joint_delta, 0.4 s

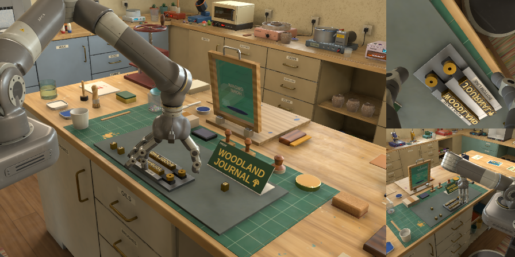R joints -31 65 -68 120 56 73 134, 471 -170 82, -3 3 -100, -58 81 4, 135, tips 0 -80 176, 30 124 157, 0 78 179, -30 124 157. Torso joints 878. Base. Camera -332 -832 693, 74 53 -42, 59 -81 2

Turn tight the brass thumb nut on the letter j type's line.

R526445552493460421189472t500512500i500499501m500481499r500500500 B500500500
